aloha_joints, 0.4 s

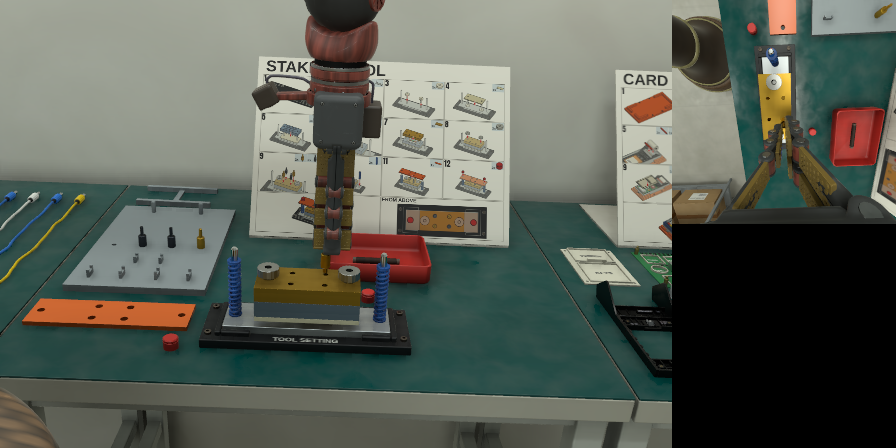R joints 16 21 34 84 1 40 60, 602 -165 923, 0 0 -100, 97 22 0, 3. Torso joints 258. Camera -103 -321 1246, 90 20 -39, 23 -97 4
[0.285, 0.371, 0.593, 1.469, 0.010, 0.702, 1.052, 0.02, 0.258]

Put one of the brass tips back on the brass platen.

[0.286, 0.384, 0.601, 1.466, 0.010, 0.680, 1.050, 0.00, 0.258]
